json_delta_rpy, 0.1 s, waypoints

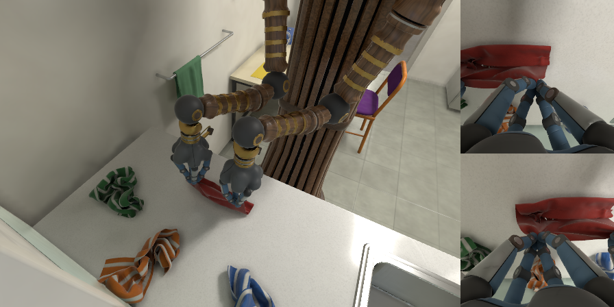R 628 -154 1017, 13 2 -99, 60 79 10, 0, tips 0 -11 182, 13 1 182, 1 8 183, -9 -1 183. L 601 27 1016, 13 2 -99, -79 60 -9, 0, tips 0 8 183, 15 -2 179, 3 -10 181, -8 -3 183. Camera 936 250 1701, -53 -40 -75, -61 79 0

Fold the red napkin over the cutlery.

{"right": {"position": {"x": -0.2, "y": 0.3, "z": -0.6}, "rotation": {"roll": -0.3, "pitch": 0.5, "yaw": 0.0}, "thumb": {"thumb_x": 0.0, "thumb_y": 22.7, "thumb_z": -13.8}, "index": {"index_x": -29.6, "index_y": -1.1, "index_z": -18.8}, "middle": {"middle_x": -1.0, "middle_y": -31.3, "middle_z": -18.7}, "ring": {"ring_x": 32.8, "ring_y": 1.0, "ring_z": -19.9}}, "left": {"position": {"x": -0.1, "y": 0.1, "z": -0.1}, "rotation": {"roll": 0.0, "pitch": 0.9, "yaw": 0.0}, "thumb": {"thumb_x": 0.0, "thumb_y": -24.2, "thumb_z": -12.7}, "index": {"index_x": -23.6, "index_y": 2.3, "index_z": -14.8}, "middle": {"middle_x": -3.0, "middle_y": 27.9, "middle_z": -18.0}, "ring": {"ring_x": 30.3, "ring_y": 2.5, "ring_z": -17.8}}}
